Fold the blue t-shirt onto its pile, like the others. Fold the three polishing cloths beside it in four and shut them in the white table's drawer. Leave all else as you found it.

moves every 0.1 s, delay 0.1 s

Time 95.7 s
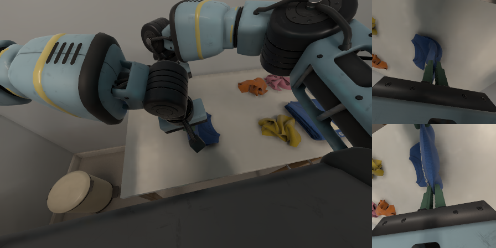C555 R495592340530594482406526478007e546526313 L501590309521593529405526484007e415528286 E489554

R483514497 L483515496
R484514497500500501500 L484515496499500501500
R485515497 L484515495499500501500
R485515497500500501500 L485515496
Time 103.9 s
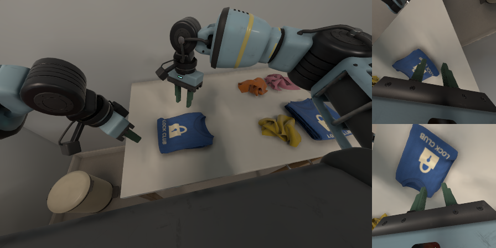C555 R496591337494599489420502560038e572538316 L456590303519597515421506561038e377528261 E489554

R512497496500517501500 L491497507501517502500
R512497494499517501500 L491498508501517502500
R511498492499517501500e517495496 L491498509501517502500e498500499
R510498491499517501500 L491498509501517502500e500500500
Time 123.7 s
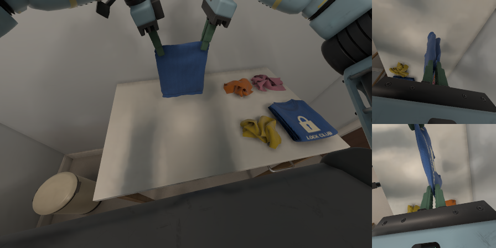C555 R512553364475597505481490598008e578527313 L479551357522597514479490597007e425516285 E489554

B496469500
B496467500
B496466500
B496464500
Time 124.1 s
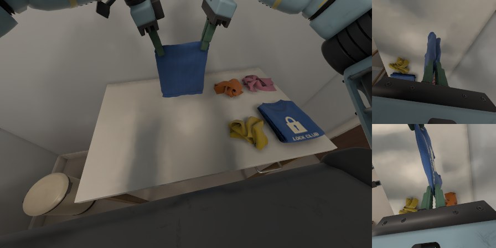C555 R512553364475597505482490598008e578527313 L479551357522597514479490597007e425516286 E489554

B496463500
B496463500
B496463499
B495462499
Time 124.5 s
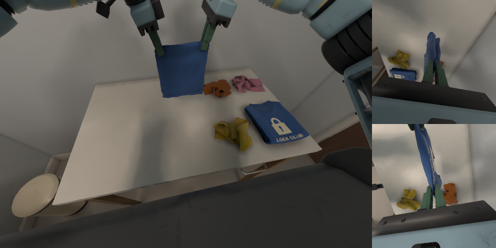C555 R512553364475597505482490598008e577527313 L479551357522597514479490597007e424516285 E489554

B495461500
B496460500
B496460500
B495461500
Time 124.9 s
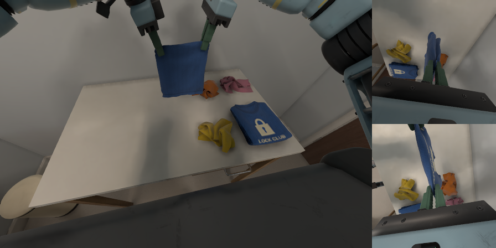C555 R512553364475597505482490598008e577527313 L479551357522597514479490597007e424516285 E489554

B495461500
B496462499
B496462499
B496462500
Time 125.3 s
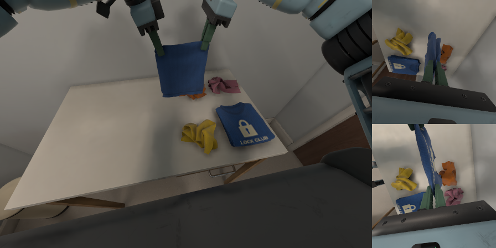C555 R512553364475597505482490598008e577527313 L479551357522597514479490597007e424516285 E489554

B496463500
B496465500
B496466500
B496467500
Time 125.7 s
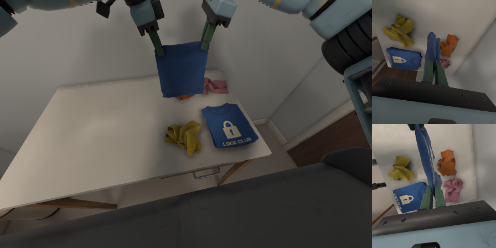C555 R512553364474597505482490598008e578527313 L479551357522597514479490597007e424516285 E489554

B496468500
B496469499
B497471499
B497473500
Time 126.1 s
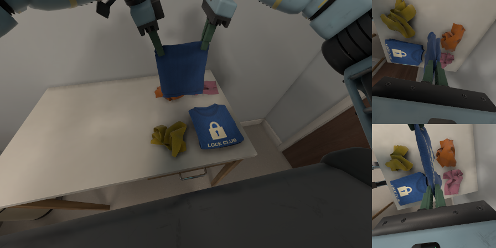C555 R512553364475597505482490598008e578527313 L479551357522597514479490597007e425516285 E489554

B497475500
B497477500
B498479500
B498481500
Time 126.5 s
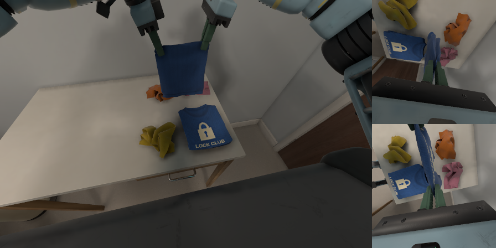C555 R512553364474597505482490598008e578527313 L479551357522597514479490597007e425516285 E489554

B498483500
B498485500
B499487500
B499490500
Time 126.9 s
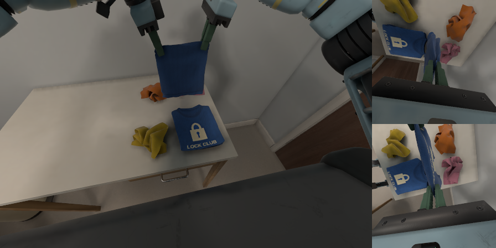C555 R512553364474597505482490598008e579527313 L479551357522597514479490597007e425516285 E489554

B499493500
B499495500
hold
hold
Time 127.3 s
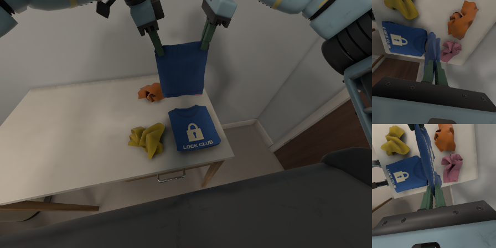C555 R512553364475597505482490598008e579527313 L479551357522597514479490597007e426516286 E489554

hold
hold
R500500500 L500500500
R501501500 L501501500
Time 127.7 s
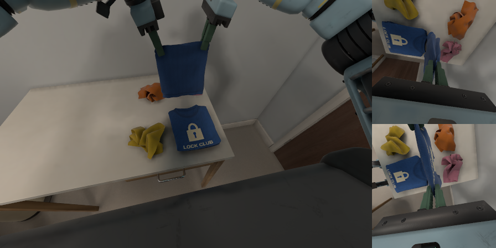C555 R512553364475597505482490598008e580527313 L479551357522597514479490597007e426516286 E489554

R501505502 L500505502
R501510504 L500510504
R501516506 L501516506
R501520505 L501520505
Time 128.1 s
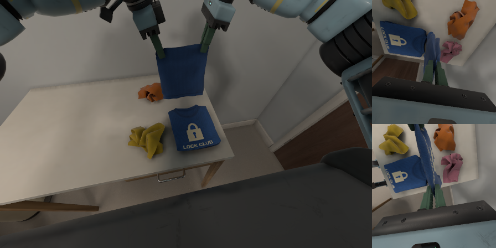C555 R512556365475597505482490598008e580528313 L479554358522597514479490597007e427518286 E489554

R502522502501499500500 L501522502500499500500
R502520497 L502519497
R503514489 L503514489
R504509482 L503508482501500500500e481496495
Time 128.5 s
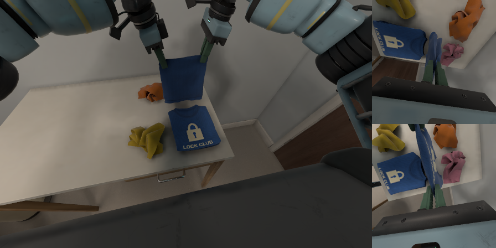C555 R512565365475597505481490598008e582533313 L480563358522597515479490597007e425522287 E489554

R504506479501500500500 L503505478502500500500
R505504478502500501500 L504503478
R505503478 L504503478501499501500
R505504479501500500500 L505503479502499501500
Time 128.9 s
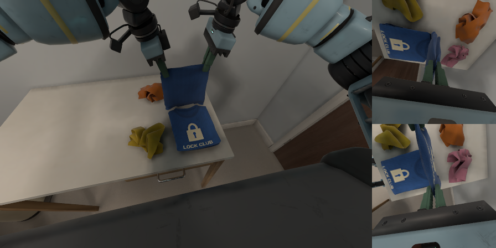C555 R514568356474596508481487597008e591536311 L482566349521596517479488597007e417521285 E489554

R504506480501500500500 L504506479
R504508480501500500500 L504508480501500500500e490496495
R504511482501500500500 L504510482
R504513483501500500500 L503512482501500500500
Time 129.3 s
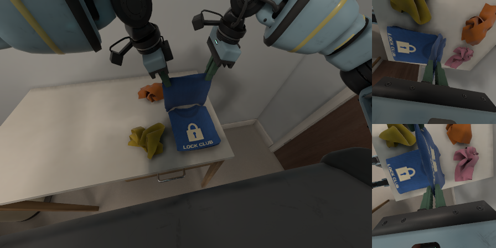C555 R516571346474596510482485597008e597537309 L484569340521596520478485596007e412519283 E489554

R504514483501500500500 L503514483
R504515484501500500500 L503515484
R503515484 L503515484501500500500
R504516484501500500500 L504515483
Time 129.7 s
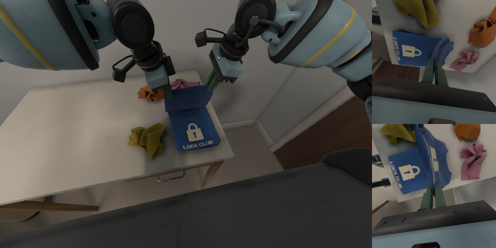C555 R518577339473596511482483597008e603541306 L485575332521596521478484596007e408520282 E489554

R504515484 L503514483501500501500e497498498
R503515484502500500500 L503514484502499501500
R504515485502500500500e510503494 L503514484
R504515485502500501500 L503516484501500500500
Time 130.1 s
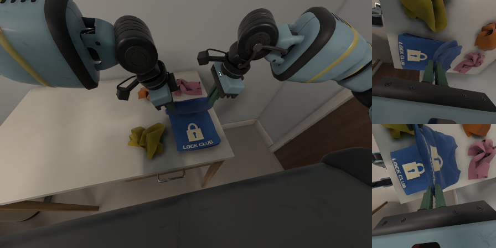C555 R519584332473595514482481597008e607544304 L487582325520595524478481596007e406520281 E489554

R503515485 L503515485502500500500
R503516485502500500500 L503515485502500501500
R503516485502500500500 L503515485502500501500
R504516485502500500500 L503515485502500500500
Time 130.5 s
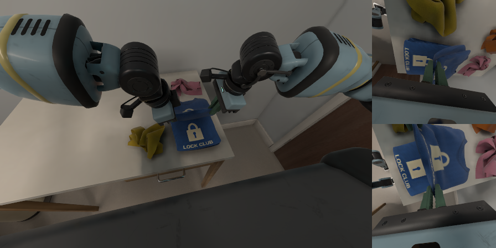C555 R521590325472595517483478596008e611546301 L488589318519595526478478595007e406522281 E489554

R504516486502500500500 L503515485502499500500e502500501
R503516486502500501500 L502516485502499501500
R503516486503500501500 L503516485503500501500
R503516486503500500500 L503516485503500501500
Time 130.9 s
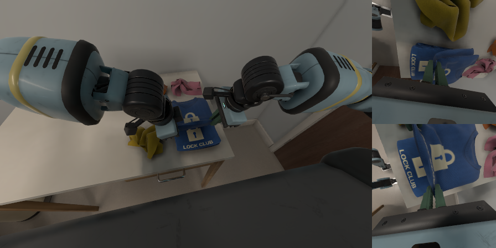C555 R522597319471594520483475595008e614549299 L489596312518594530477475594007e407522282 E489554

R503516486503500500500 L503516485503499500500
R503515487503500501500 L502515487502499500500
R503512490 L502512490502500501500
R502508493501501500500 L501508493
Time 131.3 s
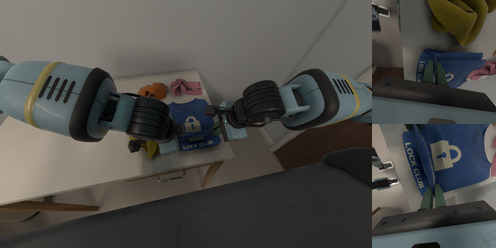C555 R523604313470592524484470594008e617553296 L491603306518592534477471593007e409525283 E489554

L500504496
hold
hold
hold
R501501499 L501500498
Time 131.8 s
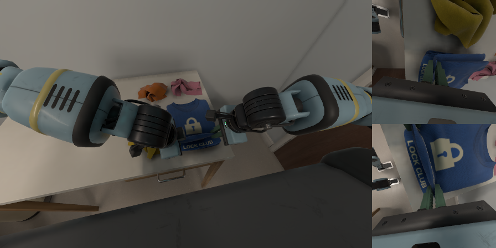C555 R523606311470592525485470594008e617554296 L491604305517592534477470593007e409527284 E489554

R502502497499499499500 L501501497499500500500
R502502496498499499500 L501501496498500500500
R502501497498500499500 L501500496498500499500
R501501498
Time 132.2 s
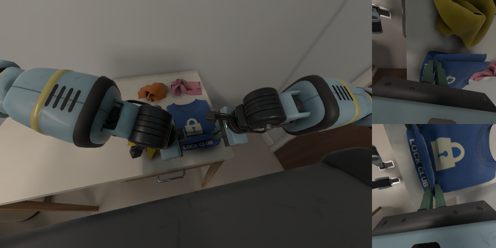C555 R524606310471593523484472594008e617555296 L492604303517593533477472593007e410527284 E489554

hold
hold
hold
R501500498498499500500 L500500498498500500500
R501500497497499500513 L500500497497500500514
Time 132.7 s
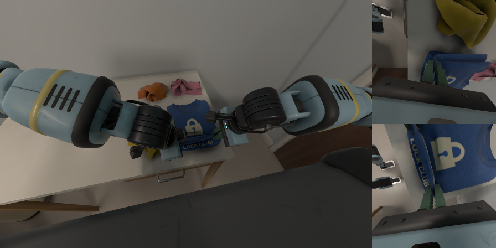C555 R524606310471593523484472595008e617555296 L492604303518593532477472593007e409527284 E489554

R502500496497500499500 L500500495497500500500
R502499495496500499518 L501499494496500499516
R500498495496499499500e501496501 L501499495496500499500
R500499497e500495501 L501499497497500500500
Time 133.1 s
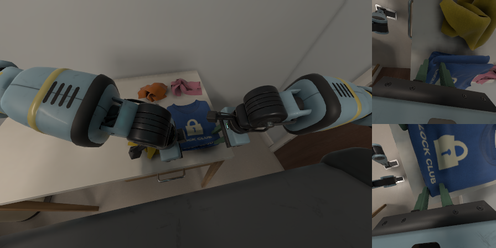C555 R525606308472594517483477596028e618554295 L492604301519594527477477595028e409527284 E489554

R500500498499500500500
hold
hold
hold
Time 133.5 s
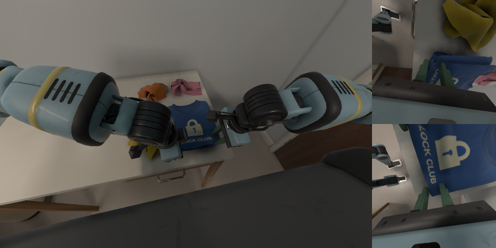C555 R525606307472595515482480596028e618553296 L492604300519595525477480595028e409527284 E489554

R501499495496500499500 L501499495497501499500
R502497490493499498500 L502497491493501498500
R502490488490499498500e499498502 L502490488490501498500e495496497
R501482488489499498500e499492503 L502483488490502497500e494493495
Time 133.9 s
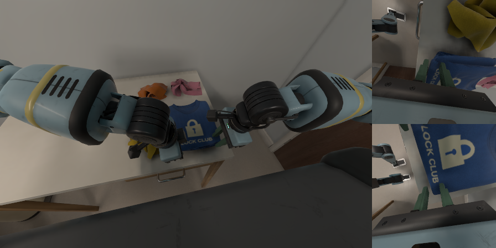C555 R525605304474596508481487597028e617553296 L493603297521596518478487597028e408528284 E489554

R501477494492499498500e497486504 L501477494492502498500
R499475501495499499500e497486504 L500475502495501499500
R499475506497499500500 L499475507497500499500
R498476510498499500503 L498476510498500500503
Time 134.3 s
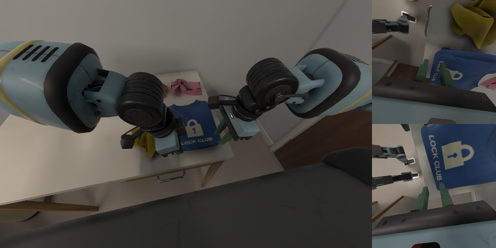C555 R526595303476597497480498598028e616548297 L493593296524597507480498598028e406524282 E489554

R498478513499499499500 L495478512498497501500
R499480514500498498505 L491481513497494502506
R500484515500496498500 L485485512497493503500
R501488516501496499503 L479489510498492503500e491491492
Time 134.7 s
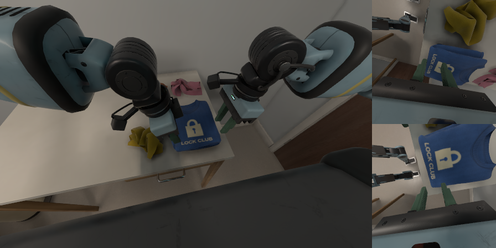C555 R525585308477597495477500597036e614544299 L490583301521598505474501597036e404521280 E489554

R503491516501496499500 L476492509499493503500
R503492515501497499500 L474494508499494503505
R503493515501497499500 L474495508498494503500
R503494515501497499504 L474495508498495502500
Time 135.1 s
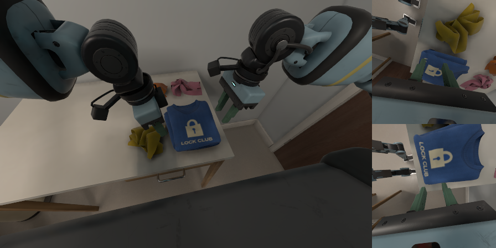C555 R526581315479598495472499596039e612542301 L479580305517599504464502593041e399518276 E489554

R504494515501498499500 L474495507499495502500
R504494515501498499500 L474495507499495502504e487496489
R504494515501498499500 L474495507499496502500
R504495514501498499504 L474496507499496502500
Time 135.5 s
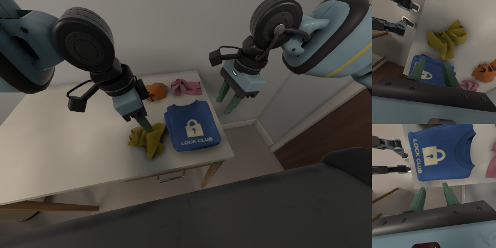C555 R528578322481598495468498595043e611541301 L467578308514599503457503590045e392518272 E489554

R503495514501498499500 L474497507499496502500
R503495515 L474496507499496502504
R504495515500498499500e498494501 L474496507499496502500
R504495514501498499503 L475496506499496502500
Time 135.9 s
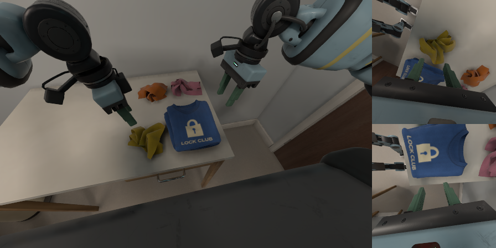C555 R529576329482598496465498594047e609540302 L456576311511599503451503587049e387518267 E489554

R503496511 L480497506499497502500
R502498508500499500500 L486498504499498501500
L493499502
hold
